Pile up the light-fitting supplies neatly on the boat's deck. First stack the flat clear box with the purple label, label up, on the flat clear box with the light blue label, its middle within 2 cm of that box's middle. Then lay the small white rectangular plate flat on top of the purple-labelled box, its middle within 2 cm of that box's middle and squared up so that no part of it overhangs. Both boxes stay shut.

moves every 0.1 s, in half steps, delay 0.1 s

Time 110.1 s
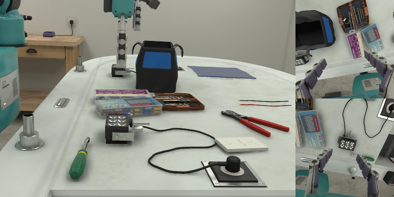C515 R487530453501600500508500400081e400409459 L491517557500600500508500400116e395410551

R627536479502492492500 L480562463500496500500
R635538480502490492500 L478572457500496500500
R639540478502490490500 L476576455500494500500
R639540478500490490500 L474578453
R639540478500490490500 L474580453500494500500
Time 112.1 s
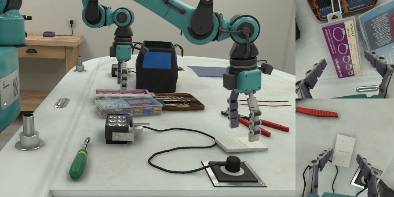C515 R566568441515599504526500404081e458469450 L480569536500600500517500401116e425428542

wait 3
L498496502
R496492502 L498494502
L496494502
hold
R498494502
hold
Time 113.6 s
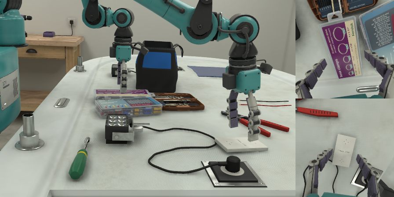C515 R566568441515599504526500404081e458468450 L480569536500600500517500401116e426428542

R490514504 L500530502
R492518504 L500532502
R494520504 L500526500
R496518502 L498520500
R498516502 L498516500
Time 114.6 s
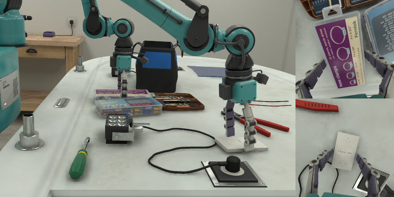C515 R565575441515599504526500404081e459471450 L481578536500600499517499401116e432435542

hold
hold
R498498502500500500480 L498498502500500500479
hold
hold
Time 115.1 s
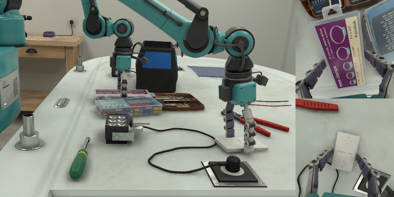C515 R565576441515599504526500404080e459472450 L481578536500600500517500401116e432435542

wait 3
L498498500500500500492
hold
hold
R498482500 L498482500
R498466500 L498464500
R496440502 L498434498
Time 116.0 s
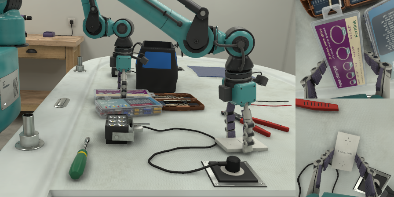C515 R565576442515599504526500403069e459472450 L481578536500600500517500401103e432435542

R492416506500498500500 L500410490500496500500
R477396517500494500500 L506406460500488498500
R461390532500492500500 L513420425500482498500
R438404553500488500500 L521448389500476498500
R419422567500486500500 L526472371500474500500
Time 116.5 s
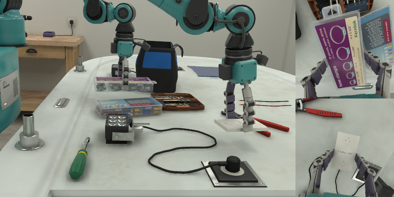C515 R562561443515599505528500404069e455460451 L482563531500600500522500402103e422425541

R411442574500486500500 L526494369498476500500
R413454570500488500500 L523510379498482500500
R427466559500490500500 L516522409498488498500
R446474544 L511528442
R467484527 L503520472
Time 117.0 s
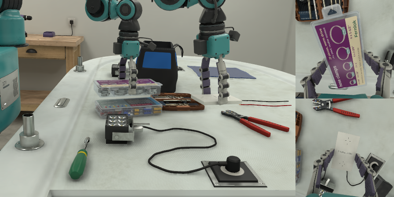C515 R547549456516599506536499407069e444440457 L487562507500600500536501407103e423428530

R483490515 L501510488
hold
L498498500
L498496502
hold
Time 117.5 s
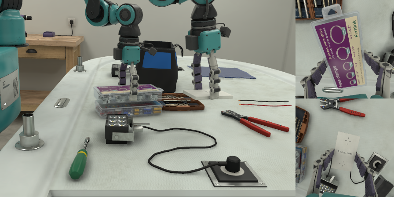C515 R543548459515599506538500407069e441437459 L487566503500600500537500407103e425431527

hold
hold
hold
hold
hold
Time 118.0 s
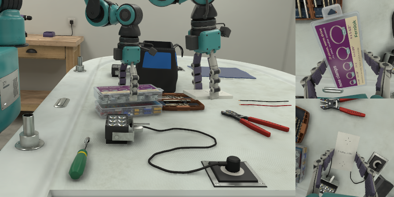C515 R543548459515599506538500407069e441437459 L487566503500600500537500407103e425431527

hold
L498504502498500502500
L498512502
L498518504
L498516504
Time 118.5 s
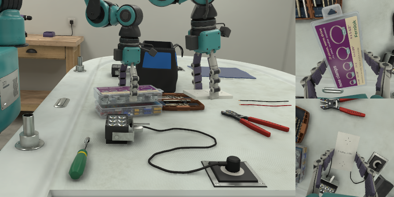C515 R543548459515599506538500407069e441437459 L487567503500600499537499407103e425431527

L498510502
hold
hold
hold
hold
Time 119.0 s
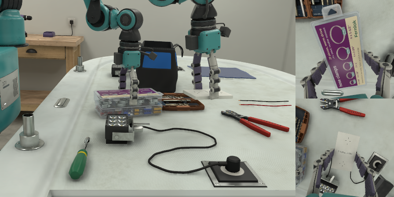C515 R543548459515599506538500407069e441437459 L488569504500600500537500407103e427433527

L498494502500500500500
hold
hold
hold
L498498502500500500513
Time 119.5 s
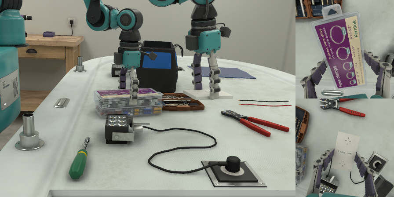C515 R543548459515599506538500407069e441437459 L488569504500600500537500407103e427433527

hold
hold
hold
hold
hold
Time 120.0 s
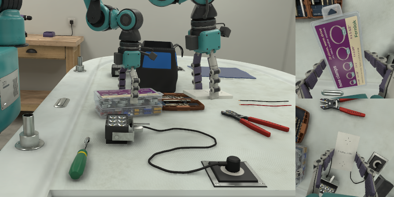C515 R543548459515599506538500407069e441437459 L488569504500600500537500407116e427433527

R496496502 L498496502
R486496509 L498484502
R473496521 L498470502
R448496542 L496440508
R423496561 L493414516
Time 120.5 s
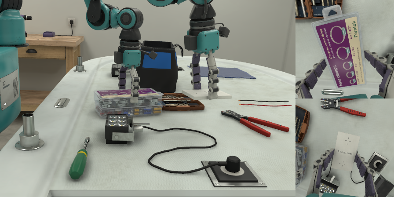C515 R542548460515599506538500407069e440436459 L488568504500600500537500407116e426432527

R403496576 L486408547
R390496585500500502500 L478420583498500500500
R384496589 L471442615
R382498591 L468458635
R380498591 L466468641
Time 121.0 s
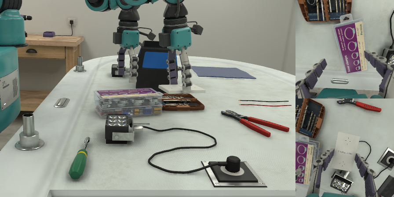C515 R524548474516599506538500407069e431427465 L485553514500600499537499407116e416422535

R380498591 L464472643
R378498591 L466474639
R380500591 L466476631
R386514585 L473480607
R397530578 L478484581
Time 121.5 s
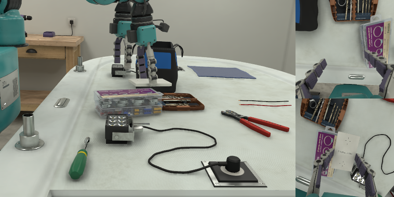C515 R501548492515599506537499407069e420419472 L479548541500600498537498407116e408416547

R421544557 L486490549
R450550536
R475544517
R490534508
R494520502 L498496500
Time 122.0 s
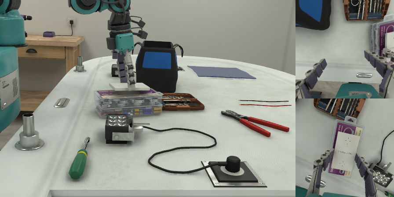C515 R487556503515599506537500407069e419420478 L476546552500600498537499407116e405414551

hold
hold
hold
hold
hold
hold
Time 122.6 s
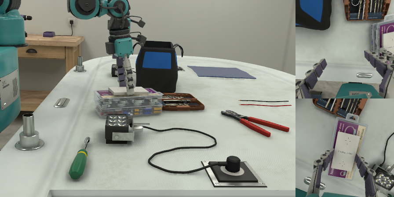C515 R486559503515599506538500407069e421421479 L476546552500600499537499407116e405414551

hold
L498498496
hold
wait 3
R498500500500500502519
hold
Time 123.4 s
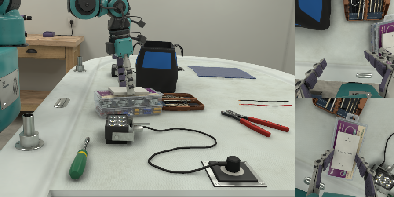C515 R486559503515599506538500407069e421421479 L476546552500600499537499407116e405414551

hold
hold
R498490500
R498478498
R498456496
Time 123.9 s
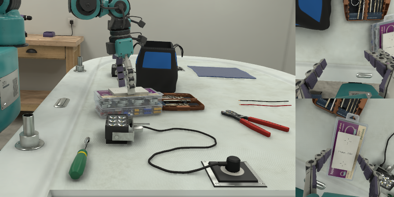C515 R486559503514599506538500407088e422422479 L476546552500600499537499407116e405414551

R497430486
R491410468
R483406437
R478412411
R474424397
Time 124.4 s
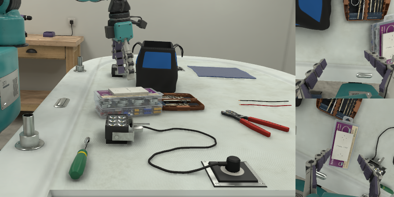C515 R485545498514599506538500407088e411414473 L476546552500600499537499407116e405414551

R474436401
R477452419500500498500
R484466443
R491480468
hold
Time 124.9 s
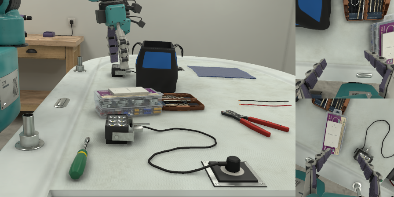C515 R481535482514599507538501407088e396408465 L476546551500600499537499407116e405414551

hold
hold
L498496500
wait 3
R498498498
hold
hold
R498498500
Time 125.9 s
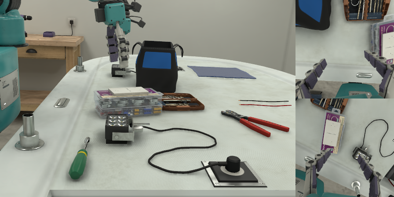C515 R481534480515599506538500407088e395408464 L476546552500600499537499407116e405414551

hold
hold
hold
hold
hold
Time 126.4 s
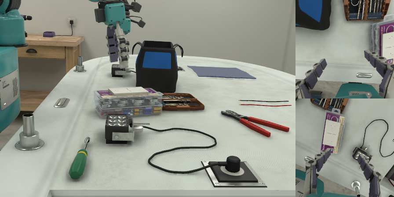C515 R481534480515599506538500407088e395408464 L476546552500600499537499407116e405414551

hold
hold
hold
hold
hold
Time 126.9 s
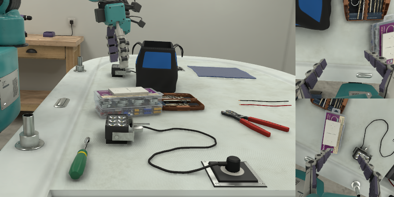C515 R481534480515599506538500407088e395408464 L476546552500600499537499407116e405414551

done
